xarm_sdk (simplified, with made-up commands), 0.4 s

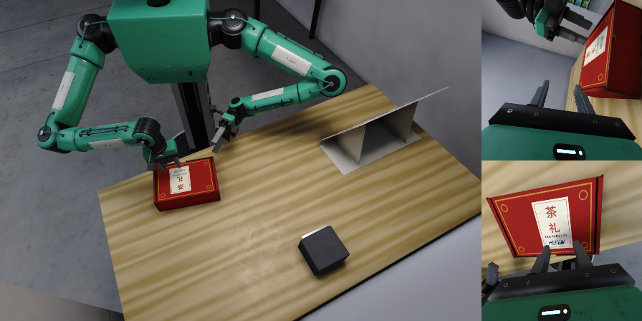R 472 0 909, -1 13 -99, 21 -97 -13, 46. L 406 166 941, 89 -45 0, -5 -9 -100, 50. Base. Camera 1037 275 1777, -56 -1 -83, 2 100 -3
right.set_servo_cartesian([471.7, -0.2, 908.6, -172.8, -1.0, 11.9])
right.set_gripper_position(357)
left.set_servo_cartesian([406.3, 166.3, 941.4, -90.2, -5.7, -116.8])
left.set_gripper_position(388)
base.move(0.0, 0.0, 0.0)

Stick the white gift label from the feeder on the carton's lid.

right.set_servo_cartesian([500.7, -74.3, 946.1, -167.3, -5.2, 18.5])
right.set_gripper_position(461)
left.set_servo_cartesian([406.3, 165.5, 941.3, -90.2, -5.7, -116.8])
